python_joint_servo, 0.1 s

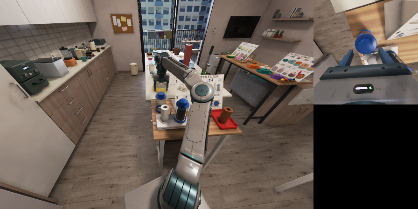R joints 51 57 84 63 -58 99 -142, 632 -184 211, 1 -1 -100, -43 -90 0, 77. Torso joints 500. Base. Camera 3 117 623, 72 -30 -63, -39 -92 0
arm.servo_j([0.899, 0.995, 1.473, 1.101, -1.020, 1.733, -2.474])
arm.gripper.move(0.077)
torso.move(0.500)
base.move(0.000, 0.000, 0.000)

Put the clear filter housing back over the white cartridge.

arm.servo_j([0.897, 0.996, 1.472, 1.096, -1.020, 1.736, -2.478])
